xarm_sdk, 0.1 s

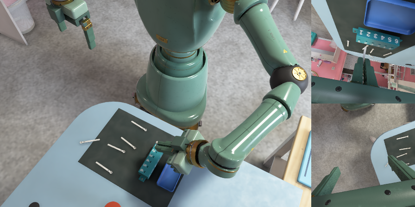R 518 -44 271, 0 0 -100, 0 100 0, 110. L 582 307 87, 10 -78 -62, 99 14 0, 4. Camera 822 470 771, -43 -33 -84, -61 80 0
right.set_servo_cartesian([518.0, -43.6, 271.1, -180.0, -0.1, -180.0])
right.set_gripper_position(850)
left.set_servo_cartesian([581.5, 306.8, 86.6, -179.6, 51.8, 98.1])
left.set_gripper_position(29)

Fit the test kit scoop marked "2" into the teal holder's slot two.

right.set_servo_cartesian([517.9, -43.5, 271.1, -180.0, 0.0, -180.0])
left.set_servo_cartesian([581.3, 306.3, 83.9, -179.6, 51.8, 98.1])
left.set_gripper_position(0)
